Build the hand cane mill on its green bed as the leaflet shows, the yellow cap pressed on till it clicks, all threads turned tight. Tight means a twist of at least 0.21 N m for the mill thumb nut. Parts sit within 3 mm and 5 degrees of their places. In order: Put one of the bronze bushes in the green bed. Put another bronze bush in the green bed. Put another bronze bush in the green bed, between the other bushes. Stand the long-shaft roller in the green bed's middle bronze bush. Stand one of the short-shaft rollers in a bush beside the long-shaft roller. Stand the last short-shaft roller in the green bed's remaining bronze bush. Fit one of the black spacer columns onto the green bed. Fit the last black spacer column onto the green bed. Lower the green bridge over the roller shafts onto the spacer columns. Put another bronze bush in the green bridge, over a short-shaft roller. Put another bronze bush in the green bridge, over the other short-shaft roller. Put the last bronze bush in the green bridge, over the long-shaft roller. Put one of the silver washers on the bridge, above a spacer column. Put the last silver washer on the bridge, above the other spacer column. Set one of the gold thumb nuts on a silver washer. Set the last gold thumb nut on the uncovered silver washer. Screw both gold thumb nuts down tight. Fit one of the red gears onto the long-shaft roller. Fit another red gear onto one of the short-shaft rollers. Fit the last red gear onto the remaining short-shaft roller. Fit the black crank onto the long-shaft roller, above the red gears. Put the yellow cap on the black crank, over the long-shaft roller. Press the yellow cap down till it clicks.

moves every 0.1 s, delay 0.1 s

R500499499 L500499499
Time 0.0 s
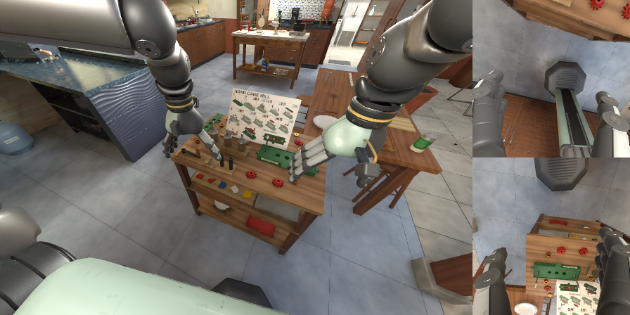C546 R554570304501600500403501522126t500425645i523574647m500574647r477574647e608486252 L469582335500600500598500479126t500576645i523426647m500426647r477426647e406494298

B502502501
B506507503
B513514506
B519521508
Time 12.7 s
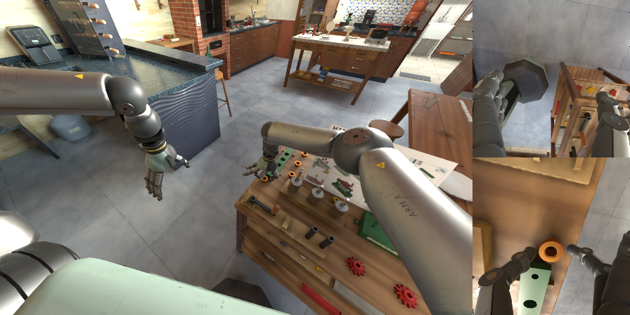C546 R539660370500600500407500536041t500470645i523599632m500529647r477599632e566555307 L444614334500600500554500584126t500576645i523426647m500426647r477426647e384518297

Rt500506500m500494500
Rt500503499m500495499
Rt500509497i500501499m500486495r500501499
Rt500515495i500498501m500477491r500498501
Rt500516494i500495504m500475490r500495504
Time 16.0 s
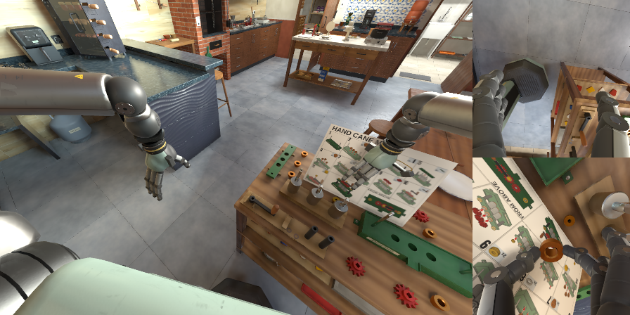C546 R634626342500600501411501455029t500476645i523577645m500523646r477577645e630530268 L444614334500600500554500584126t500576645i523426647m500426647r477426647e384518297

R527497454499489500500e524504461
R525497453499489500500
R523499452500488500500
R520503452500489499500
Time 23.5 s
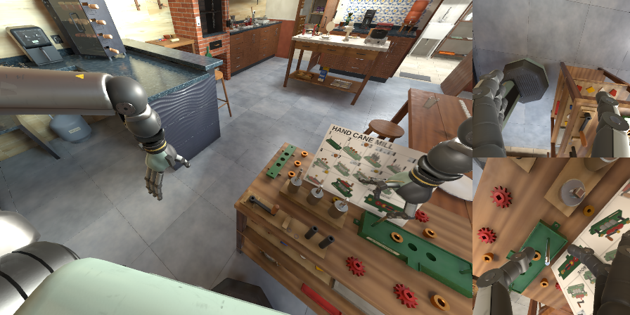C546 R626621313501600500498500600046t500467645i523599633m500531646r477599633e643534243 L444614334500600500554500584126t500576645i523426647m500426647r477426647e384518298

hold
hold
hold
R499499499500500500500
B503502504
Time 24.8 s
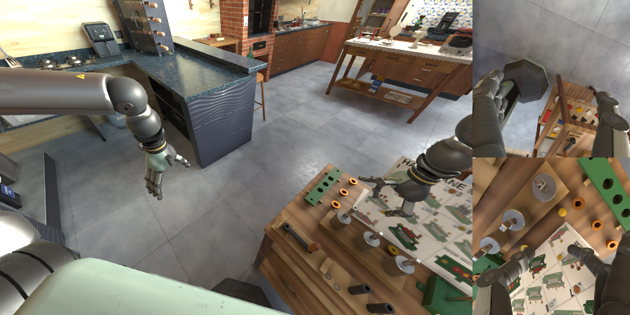C546 R626621313500600500499500600046t500467645i523599633m500531646r477599633e641534248 L444614334500600500554500584126t500576645i523426647m500426647r477426647e380518296

B531524550
B523518537
B513510521
hold
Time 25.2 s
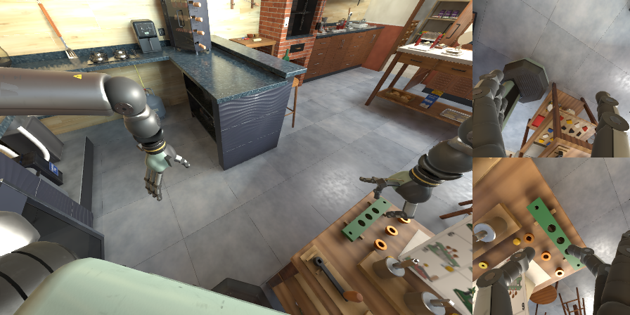C546 R626621312501600500499500600046t500467645i523599633m500531646r477599633e643534241 L444614333501600500554500584126t500576645i523426647m500426647r477426647e384518296

hold
hold
hold
hold
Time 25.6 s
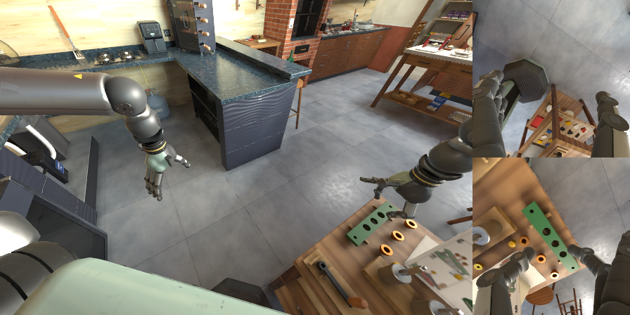C546 R626621313500600501499499600046t500467645i523599633m500531646r477599633e642534244 L444613334500600500554500584126t500576645i523426647m500426647r477426647e383518299

hold
hold
hold
hold
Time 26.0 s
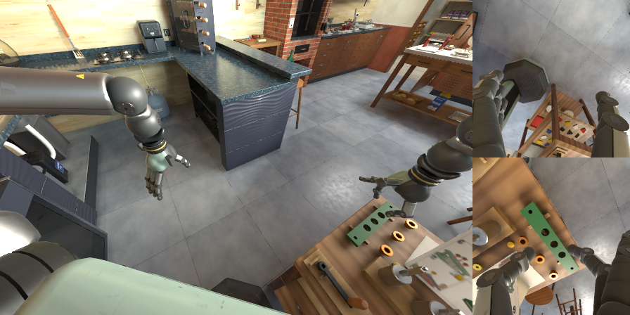C546 R626621313500600500499500600046t500467645i523599633m500531646r477599633e643534243 L444614334500600500554500584126t500576645i523426647m500426647r477426647e384518297

hold
R513507495500512500500
R528514490500526500500
R539520486500535500500
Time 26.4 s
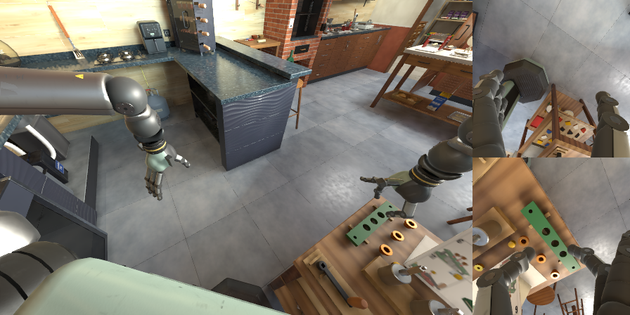C546 R630623311500600500511500599046t500467645i523599633m500531646r477599633e644536240 L444614334500600500554500584126t500576645i523426647m500426647r477426647e384518298

R543522484500539500500
R545523483500541500500
R545523483500540500500e503509490
R540526485501537500500
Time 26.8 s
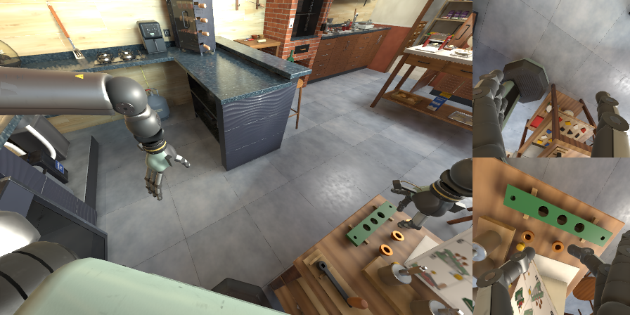C546 R648633305500600500565500576046t500467645i523599633m500531646r477599633e646542234 L444614334500600500554500584126t500576645i523426647m500426647r477426647e384518298

R534529487501532500500
R520530492500518499500
R507527497500506499500
R499516500e500508504
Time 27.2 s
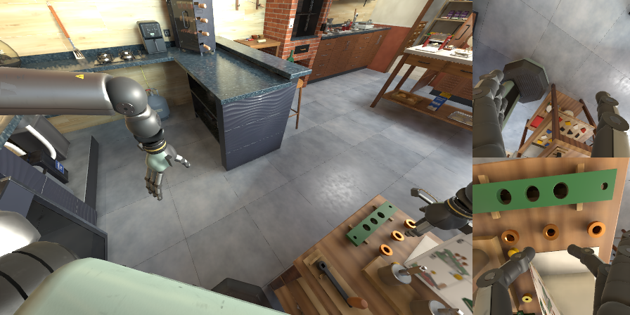C546 R661646301500600500589500546046t500467645i523599633m500531646r477599633e646547235 L444614334500600500554500584126t500576645i523426647m500426647r477426647e383518298

Re500506502
hold
hold
R498513499
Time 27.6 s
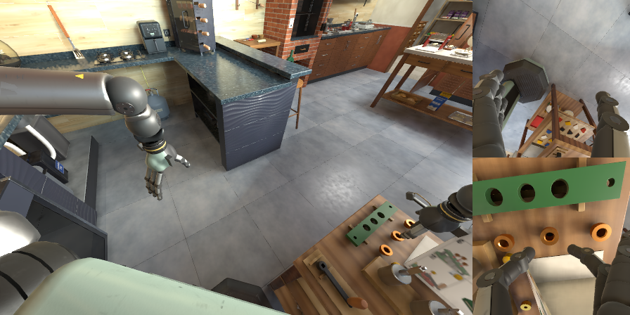C546 R661649301500600500588500547046t500467645i523599633m500531646r477599633e646549234 L444614334500600500554500584126t500576645i523426647m500426647r477426647e384518298

R497526500501501500500
R497526500e498513507
R498519500
R499510498
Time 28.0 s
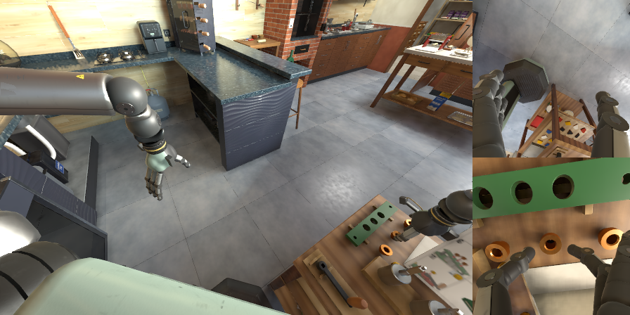C546 R660659301500600500589500546046t500467645i523599633m500531646r477599633e646553236 L444614334500600500554500584126t500576645i523426647m500426647r477426647e384518298

hold
R499499498
Rt500501500m500499500
Rt500505500m500495500
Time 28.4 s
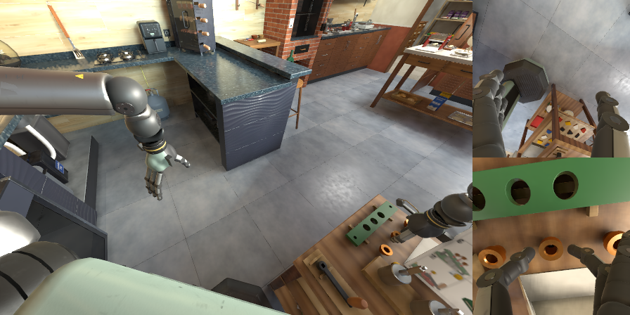C546 R660660301500600501589500546046t500467645i523599633m500531646r477599633e646553237 L444614334500600500554500584126t500576645i523426647m500426647r477426647e384518298

Rt500508500m500492500
Rt500511500m500489500
Rt500503499i500503497m500496499r500503497
Rt500507498i500501499m500489497r500501499
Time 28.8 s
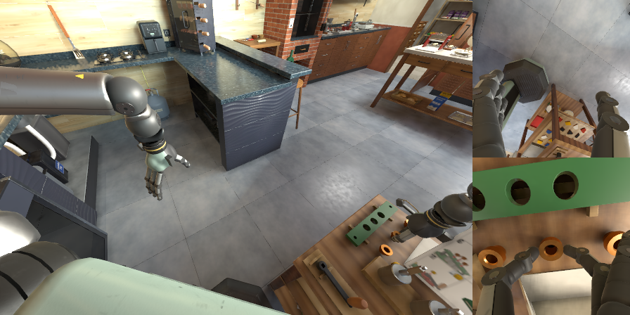C546 R660660301500600501589500546032t500474645i523599633m500524647r477599633e646553236 L444614334500600500554500584126t500576645i523426647m500426647r477426647e384518298

Rt500512496i500499501m500480493r500499501
Rt500515495i500496503m500477491r500496503
Rt500517495i500495504m500477491r500495504
Ri500494504r500494504
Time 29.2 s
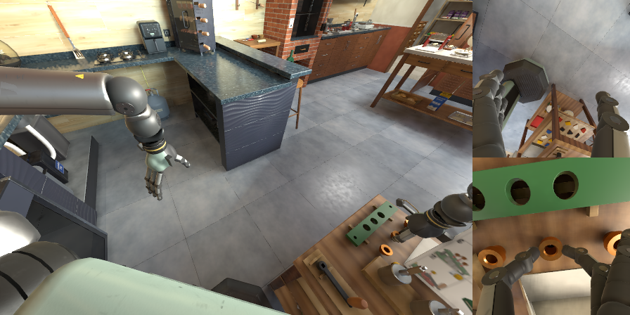C546 R660661301500600501589500546029t500475644i523594636m500522646r477594636e646553236 L444614334500600500554500584126t500576645i523426647m500426647r477426647e384518298

Ri500494504r500494504
hold
Ri500495503r500495503
R499496500
R499484500i500496503r500496503
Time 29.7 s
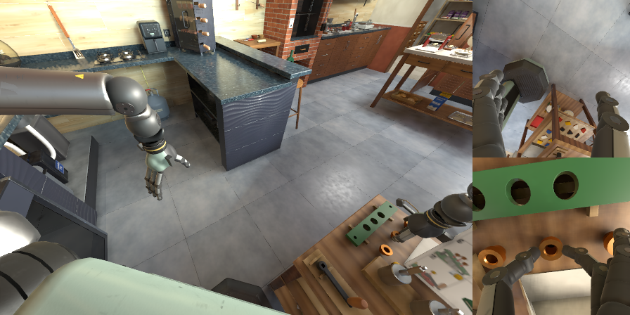C546 R660660301500600501589500546029t500475644i523588640m500522646r477588640e646553236 L444614334500600500554500584126t500576645i523426647m500426647r477426647e384518298

R499470499i500496502r500496502
R497459499i500498501r500498501
R494453501500499500500i500501499r500501499
R483457506499494500500i500499500r500499500
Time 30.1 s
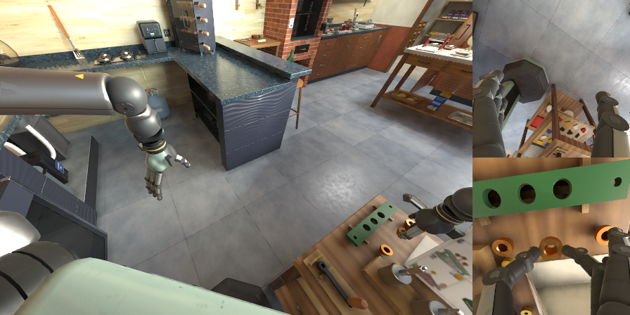C546 R659647301500600501589499546029t500475645i523583643m500522646r477583643e646549232 L444614334500600500554500584126t500576645i523426647m500426647r477426647e384518298

R471464510499489500500
R463470513500486499500e497488512
R459475515500484500500i500497501r500497501e496484516
R457476515500484500500e495482518
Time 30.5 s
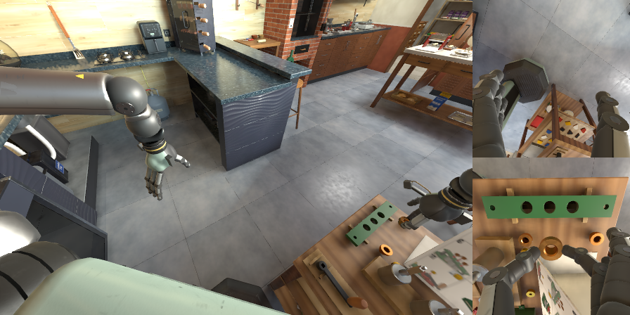C546 R649634305501600501581499558029t500475645i523582643m500522646r477582643e646546233 L444614334500600500554500584126t500576645i523426647m500426647r477426647e384518298

R458477514500485500500i500496502r500496502e493478520
R458476514499484500500e491476523
R458476515499484501500e490476523
R458477515500485501500e488476523
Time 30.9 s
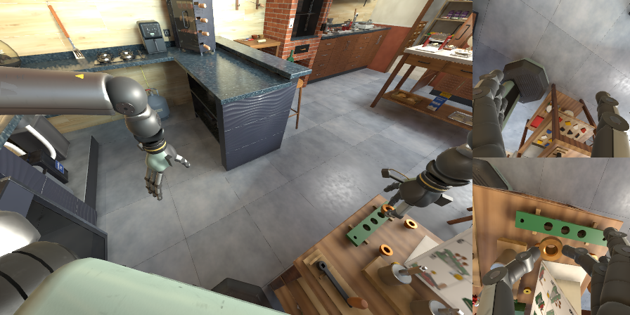C546 R629622312501600500563499578029t500475645i523578645m500522646r477578645e642534244 L444614334500600500554500584126t500576645i523426647m500426647r477426647e384518298

R460478514500485500500e487478523
R468481510500488500500e487481520
R476486507500491501500e489482514
R487492503500495501500e493490509
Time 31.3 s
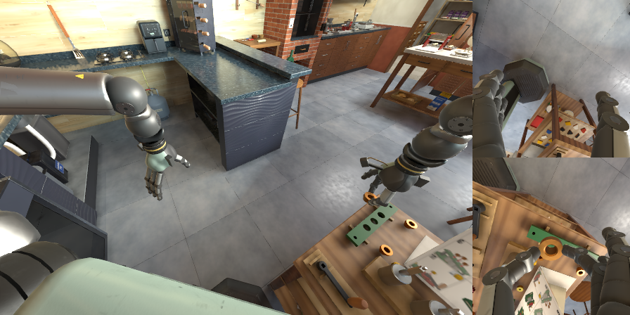C546 R613614318501600500546499589029t500475645i523578645m500522646r477578645e637525251 L444614334500600500554500584126t500576645i523426647m500426647r477426647e384518298

Re497496504
hold
hold
hold
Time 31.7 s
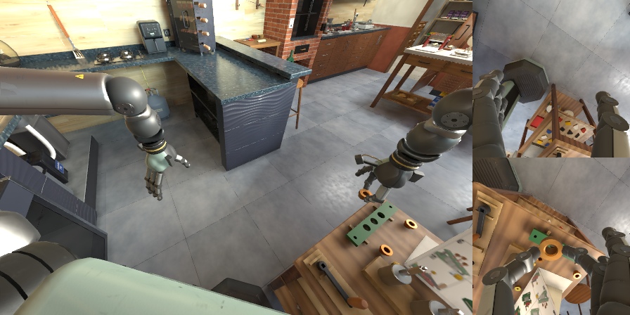C546 R611613319500600500543500590029t500475645i523578645m500522646r477578645e637524252 L444614334500600500554500584126t500576645i523426647m500426647r477426647e384518298

hold
B500499497
B498497488
B496495475
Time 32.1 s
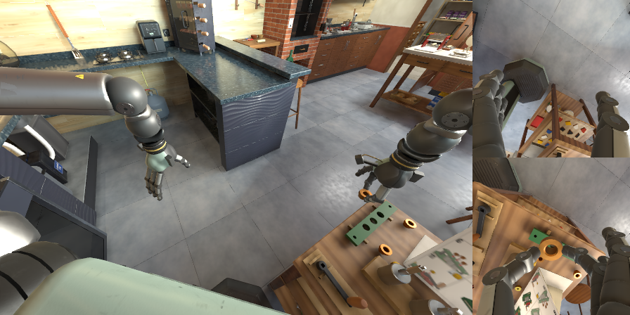C546 R612613319500600500543500590029t500475645i523578645m500522646r477578645e637524252 L444614334500600500554500584126t500576645i523426647m500426647r477426647e384518297

B495492462
B493489450
B491486441
B490485434
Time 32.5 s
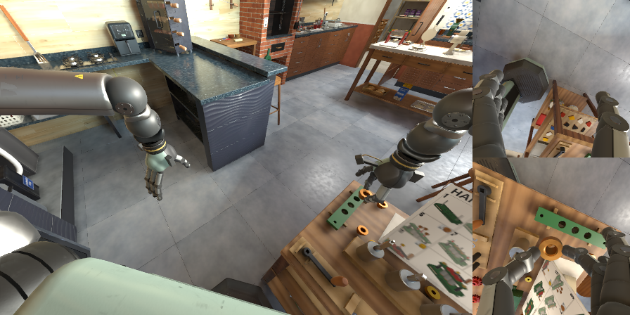C546 R612613319500600500543500590029t500475645i523578645m500522646r477578645e637524251 L444614334500600500554500584126t500576645i523426647m500426647r477426647e384518297

B489484429
B488484426
B489484426
B489485428
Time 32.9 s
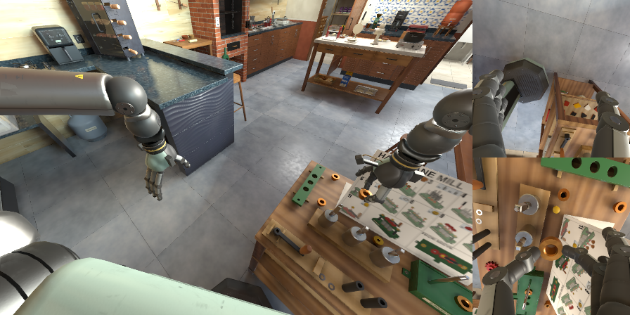C546 R611613319500600500543500590029t500475645i523578645m500522646r477578645e637524252 L444614334500600500554500584126t500576645i523426647m500426647r477426647e384518298

R499499500 B490486434
B491487440
B493488448
B494491461
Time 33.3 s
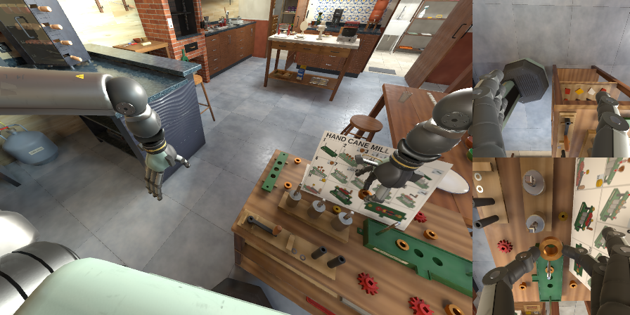C546 R611613319500600500543500590029t500475645i523578645m500522646r477578645e635524255 L444614334500600500554500584126t500576645i523426647m500426647r477426647e381518296

B496494473
R497498499500500499500 B498497486
hold
hold
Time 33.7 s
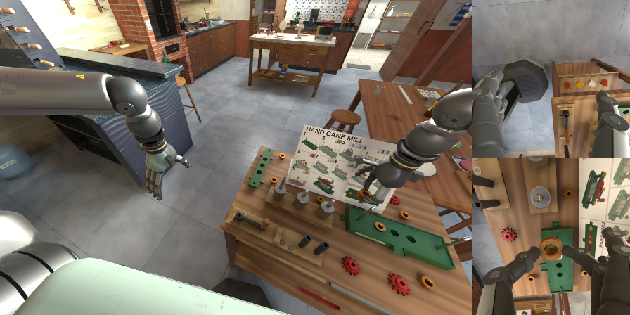C546 R611613319500600500543499590029t500475645i523578645m500522646r477578645e636524252 L444614334500600500554500584126t500576645i523426647m500426647r477426647e383518298

R499499500
hold
hold
hold
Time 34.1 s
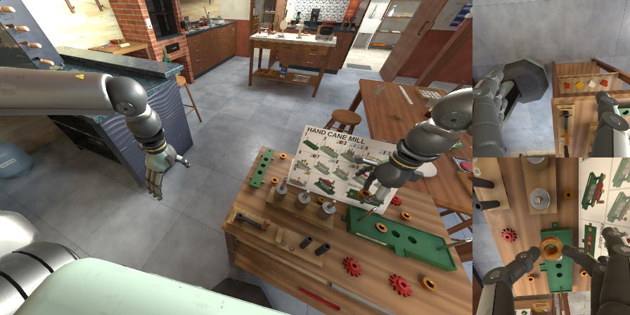C546 R611613319501600500543500590029t500475645i523578645m500522646r477578645e637524252 L444614334500600500554500584126t500576645i523426647m500426647r477426647e384518298

hold
hold
R513503494
R528508488
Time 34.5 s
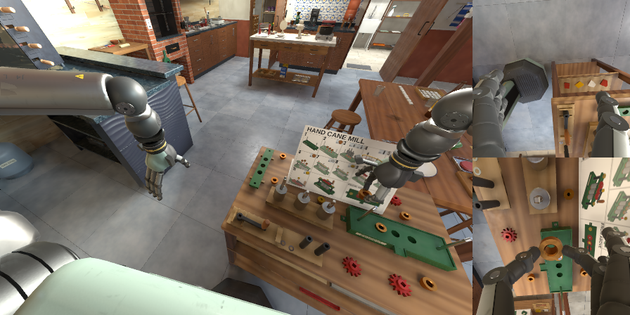C546 R612613319501600500543499590029t500475645i523578645m500522646r477578645e637524252 L444614334500600500554500584126t500576645i523426647m500426647r477426647e384518298

R539511484
R544513482
R546516481e509512479
R545517482
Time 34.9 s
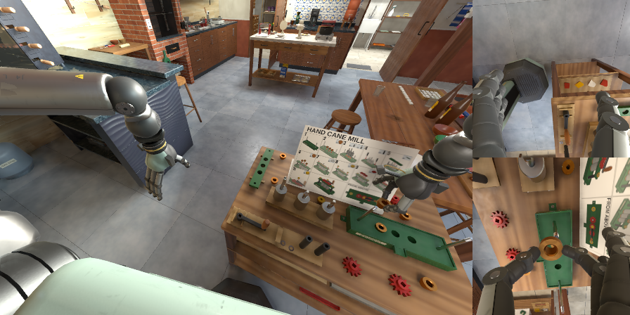C546 R632620311500600500543500590029t500475645i523578645m500522646r477578645e642531241 L444614334500600500554500584126t500576645i523426647m500426647r477426647e383518298

R542519483
R541522483
R542524483
R542524483
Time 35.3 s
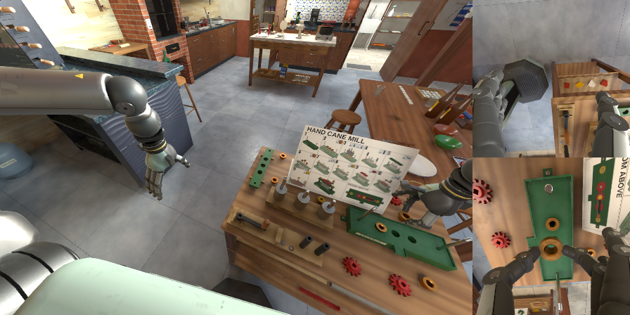C546 R651630304500600500543500590029t500475645i523578645m500522646r477578645e645538234 L444613334500600500554500584126t500576645i523426647m500426647r477426647e384518298

R540523483
R539523484e503517496
R530520488
R519517491501500501500
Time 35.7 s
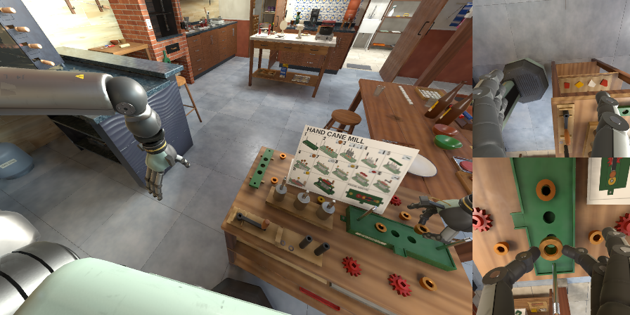C546 R666640298499600500543500590029t500475645i523578645m500522646r477578645e646543231 L444614334500600500554500584126t500576645i523426647m500426647r477426647e384519298

R509508496
R502501498
hold
hold
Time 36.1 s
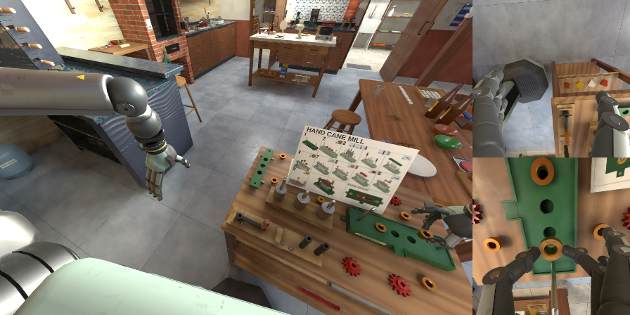C546 R670643297498600501543500590029t500475645i523578645m500522646r477578645e646546231 L444614334500600500554500584126t500576645i523426647m500426647r477426647e384519298

hold
R497509499m500478492e500506503
R496519498500500501500e500512505
R497519498
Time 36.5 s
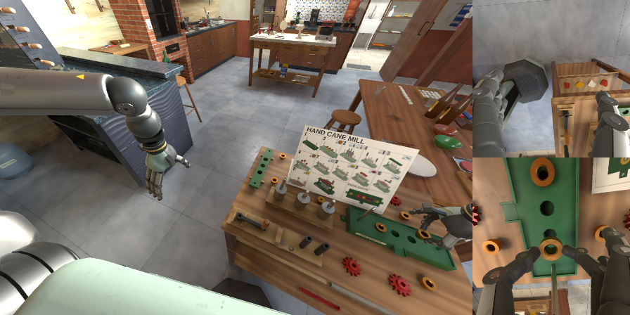C546 R669647297498600501543500590029t500475645i523578645m500522646r477578645e647548232 L444614334500600500554500584126t500576645i523426647m500426647r477426647e384518298

R498514499
R499511499500500500500
R499509499
R499508499
